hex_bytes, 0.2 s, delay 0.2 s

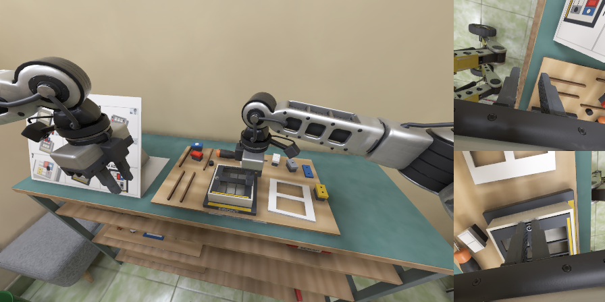R 66 332 296, 0 100 0, -21 0 -98, 8. L -239 263 228, -1 100 0, 18 0 98, 28. Base. Camera 1206, 0 61 79, 100 0 0

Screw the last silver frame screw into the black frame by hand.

800800800804806DBEFFF800800800800800800BF0800800800
